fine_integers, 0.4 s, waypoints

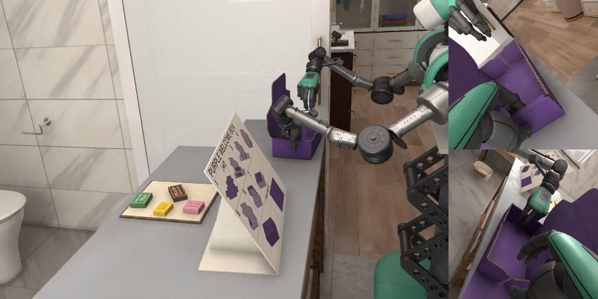R 516 -160 133, 2 10 -100, 18 98 10, 40, tips 15 19 124, 24 74 125, 6 74 125, -9 39 65, -22 40 58. L 544 87 45, 0 -4 -100, 7 100 -4, 4, tips 15 -38 123, 22 -56 125, 5 -56 124, -10 -43 56, -22 -42 51. Base. Camera 298 1531 645, 32 -87 -38, -95 -31 -8
51632,-15963,13277,2898,31139,1513,3994,1476,1920,12391,2397,7425,12533,584,7402,12506,-944,3936,6463,-2173,3975,5777,54357,8725,4522,-1057,-31359,704,368,1491,-3781,12318,2196,-5650,12492,466,-5648,12408,-1029,-4336,5572,-2187,-4193,5142,0,0,0

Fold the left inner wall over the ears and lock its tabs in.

51655,-15922,13153,2903,31133,1497,3956,1492,1916,12394,2423,7372,12528,586,7412,12502,-1044,4036,6563,-2073,3875,5977,53900,14765,4377,-1090,-31349,664,36,1816,-6445,11056,2068,-4411,11957,491,-4422,11793,-1062,-4326,5522,-2138,-4097,5170,1,19,6
